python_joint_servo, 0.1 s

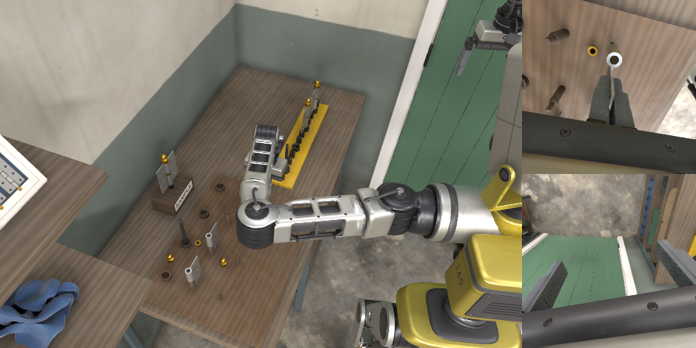R joints 151 -1 -126 59 -23 101 -134, 403 -4 478, 0 0 -100, 0 100 0, 110. L joints 85 109 -91 111 -91 84 -14, 263 520 128, 1 0 -100, -28 -96 -1, 3. Torso joints 424. Base. Camera -503 453 1082, 65 7 -76, 11 -99 0
right.servo_j([2.640, -0.024, -2.204, 1.031, -0.393, 1.764, -2.342])
right.gripper.move(0.110)
left.servo_j([1.490, 1.894, -1.583, 1.935, -1.583, 1.471, -0.244])
left.gripper.move(0.003)
torso.move(0.424)
base.move(0.000, 0.000, 0.000)

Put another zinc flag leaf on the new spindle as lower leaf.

right.servo_j([2.638, -0.024, -2.204, 1.029, -0.393, 1.765, -2.343])
left.servo_j([1.519, 1.802, -1.425, 1.892, -1.533, 1.653, -0.195])
left.gripper.move(0.000)
